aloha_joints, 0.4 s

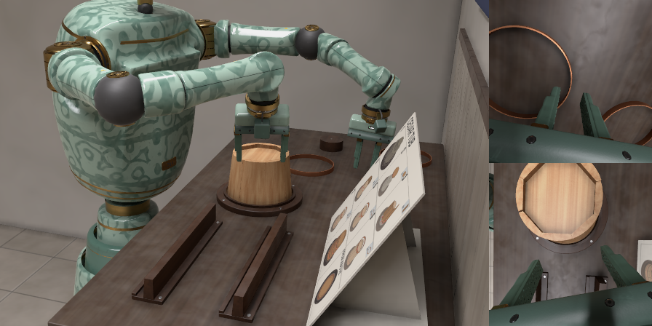R joints 101 32 -86 99 -105 100 96, 475 -73 148, -15 27 -95, 86 51 1, 85. L joints 103 28 -107 63 133 -96 -13, 608 227 58, -9 -3 -100, -96 -26 10, 30. Torso joints 263. Base. Camera 1056 -1100 586, -48 80 -36, 85 52 2
[1.805, 0.490, -1.872, 1.096, 2.326, -1.684, -0.231, 0.27, 1.769, 0.561, -1.504, 1.734, -1.840, 1.738, 1.671, 0.77, 0.263, 0.000, 0.000, 0.000]

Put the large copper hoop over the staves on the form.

[1.756, 0.494, -1.868, 1.097, 2.275, -1.633, -0.250, 0.27, 1.770, 0.559, -1.505, 1.733, -1.840, 1.740, 1.666, 0.77, 0.263, 0.000, 0.000, 0.000]
